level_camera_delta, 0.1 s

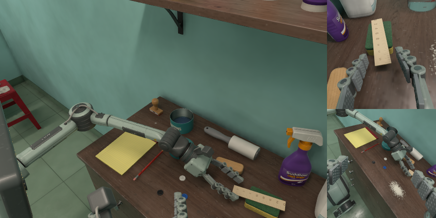R -69 409 248, 2 53 85, 100 -7 1, 116. L 164 694 458, 77 51 -38, -43 -3 -90, 56. Camera 743, -5 63 78, 100 8 0

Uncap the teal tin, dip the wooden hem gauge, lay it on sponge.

L497495501
